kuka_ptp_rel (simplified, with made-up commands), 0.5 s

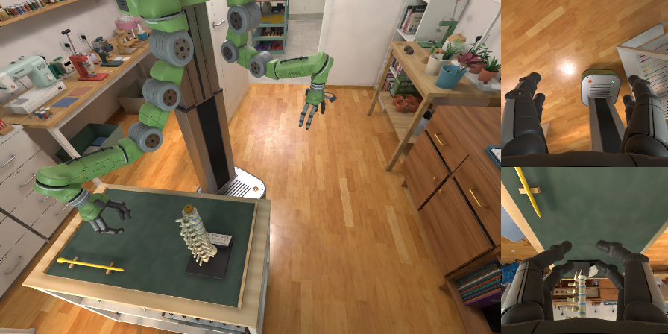R joints 89 36 -2 69 86 -151 -138, 178 -675 162, 36 21 -91, -50 87 0, 36, tips 19 -26 147, 18 26 147, -18 26 147, -18 -26 146. L joints 0 -29 94 44 54 -140 144, 469 196 240, 0 0 -100, 0 -100 0, 126, tips 18 74 147, 18 -74 147, -18 -74 147, -18 74 147. Torso joints 764. Base. Camera 843 -677 877, -47 51 -72, 78 63 -6

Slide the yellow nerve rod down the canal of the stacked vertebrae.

R: PTP_REL {A1 -0.08, A2 -0.40, A3 0.29, A4 0.45, A5 0.44, A6 -0.50, A7 0.60}
R: GRIP(36.6)
L: PTP_REL {A1 0.25, A2 0.26, A3 -0.22, A4 -0.11, A5 0.05, A6 0.05, A7 -0.26}
SET_base({forward -97.4, left -112.0, turn_left -0.10})
